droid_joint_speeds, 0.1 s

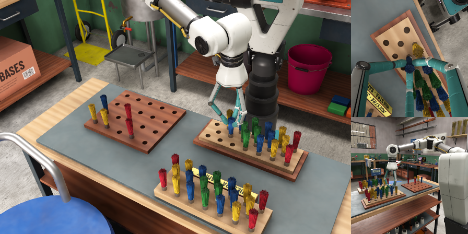R joints 120 18 -113 91 -65 74 130, 504 48 947, -1 3 -100, -43 90 3, 13, tips 0 -13 197, 11 6 198, -11 7 197. Torso joints 280. Base. Camera 1303 337 1659, -66 -40 -63, -47 88 -6

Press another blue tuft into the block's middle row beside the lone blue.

[0.07, 0.01, 0.05, -0.01, 0.06, 0.08, -0.02, 1.00, 0.000, -0.095, 0.038, 0.129, 0.074, 0.063, -0.120, 0.074, 0.059, 0.000, 0.000, 0.000, 0.00]
